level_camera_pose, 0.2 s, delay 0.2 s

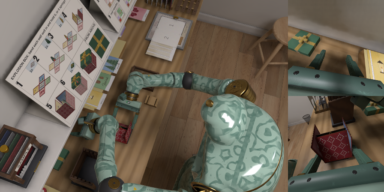R -78 1229 500, -28 55 -79, -94 0 34, 88. L -286 1188 464, -77 61 20, 25 0 97, 62. Base. Camera 2077, 2 88 47, 100 -2 0
R481807375472555421406500534088 L428797366423561520525500597062 B500500500

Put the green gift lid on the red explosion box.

R481807375472555422406500534082 L407801358428565524531499595062
